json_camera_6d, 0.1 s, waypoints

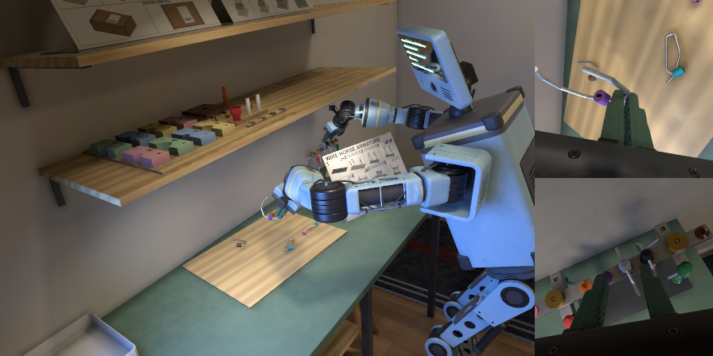R 297 -194 2005, -30 53 79, 78 -34 53, 36. L 47 137 1531, -30 66 69, 71 64 -31, 3. Base. Camera 916, -12 -91 -40
{"right": {"position": [0.297, -0.194, 2.005], "rotation": [-0.550, -0.776, 0.309, 0.778, -0.342, 0.526], "gripper": 0.036}, "left": {"position": [0.047, 0.137, 1.531], "rotation": [0.642, -0.395, 0.657, 0.707, 0.636, -0.309], "gripper": 0.003}, "base": [0.000, 0.000, 0.000]}

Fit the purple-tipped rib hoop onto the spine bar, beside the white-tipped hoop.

{"right": {"position": [0.296, -0.195, 2.005], "rotation": [-0.552, -0.774, 0.311, 0.781, -0.349, 0.517], "gripper": 0.036}, "left": {"position": [0.104, 0.097, 1.557], "rotation": [0.485, -0.650, 0.585, 0.847, 0.515, -0.130], "gripper": 0.000}, "base": [0.000, 0.000, 0.001]}
